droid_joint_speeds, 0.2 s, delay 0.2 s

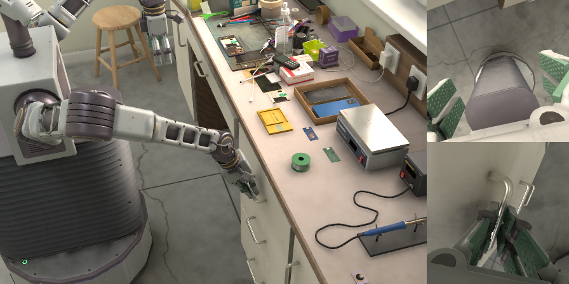R joints -35 132 8 108 100 -30 128, 611 -410 78, 42 1 -91, -91 -1 -42, 9. L joints 127 16 -92 93 -54 97 -101, 426 -60 388, 0 0 -100, 0 -100 0, 112. Torso joints 47. Camera 280 -1437 1171, 16 75 -64, 97 -25 -5

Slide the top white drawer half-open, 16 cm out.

[0.39, -0.01, -0.41, 0.42, -0.31, 0.12, 0.31, 1.00, -0.01, 0.00, -0.01, 0.01, -0.01, -0.01, 0.00, 0.00, 0.007]
